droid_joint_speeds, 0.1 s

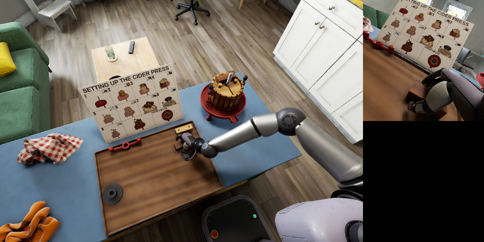R joints 93 -9 49 80 32 42 -36, 511 221 37, 10 44 -89, 99 0 11, 33, tips 12 8 105, 12 71 105, 6 37 62, -8 34 55. Torso joints 732. Base. Camera 202 323 850, 46 -17 -87, -34 -94 0

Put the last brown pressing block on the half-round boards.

[0.00, 0.43, 0.04, 0.25, -0.27, -0.35, 0.16, 0.59, 0.000, 0.000, 0.000, 0.000, 0.000, 0.000, 0.000, 0.000, 0.000, 0.000, 0.000, 0.000, 0.000, 0.000, 0.000, 0.00]
